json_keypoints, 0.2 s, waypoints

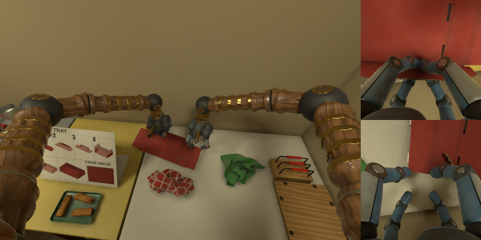R 712 -53 71, 1 2 -100, 84 54 2, 62, tips 0 -41 179, 40 0 179, 0 40 179, -41 0 179. L 763 167 65, 14 -4 -99, -49 87 -10, 0, tips 0 4 175, 10 -4 177, -3 -15 172, -16 -3 172. Base. Camera 120 7 863, 69 5 -72, 8 -100 0
{"right": {"points": [711.5, -55.9, 191.4, 677.7, -75.7, 70.8, 746.6, -31.3, 72.1], "thumb": [0.0, -41.2, 179.2], "index": [40.0, -0.1, 178.7], "middle": [0.0, 40.4, 179.0], "ring": [-40.8, -0.1, 179.0]}, "left": {"points": [746.4, 171.8, 183.5, 758.0, 176.0, 63.8, 767.7, 158.6, 65.8], "thumb": [0.0, 4.2, 175.0], "index": [9.8, -4.0, 176.6], "middle": [-2.6, -14.8, 172.4], "ring": [-15.7, -3.4, 172.0]}, "base": [0.0, 0.0, 0.000]}

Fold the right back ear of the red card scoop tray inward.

{"right": {"points": [703.9, -40.6, 189.7, 669.7, -60.6, 69.2, 738.9, -16.0, 70.3], "thumb": [0.0, -41.1, 179.2], "index": [41.0, 0.0, 179.1], "middle": [0.0, 41.1, 179.3], "ring": [-40.3, -0.3, 179.2]}, "left": {"points": [746.4, 171.8, 183.5, 758.2, 175.8, 63.8, 768.0, 158.5, 65.8], "thumb": [-3.0, -28.8, 144.5], "index": [-29.5, -0.3, 143.4], "middle": [11.4, 5.3, 158.9], "ring": [2.3, 8.6, 161.0]}, "base": [0.0, 0.1, 0.000]}
